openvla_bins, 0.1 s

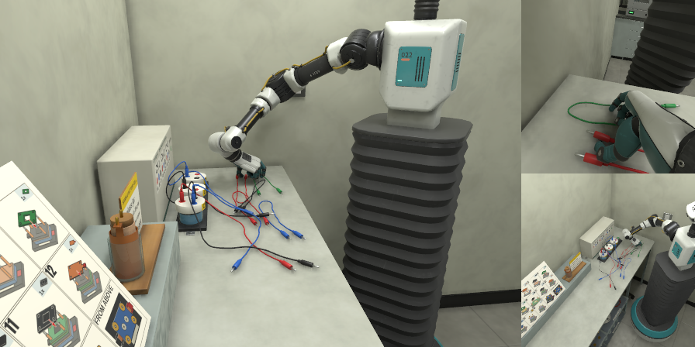R -36 10 1508, 2 67 74, 100 1 -4, 43, tips 15 7 120, 15 86 120, 6 43 75, -10 40 66, -22 39 59. Base. Camera 512, 0 -95 -33

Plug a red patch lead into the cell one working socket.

122 128 128 128 128 128 115 128 128 128 128 128 128 128 128 128 128 128 128 128 128 128 128 128 128
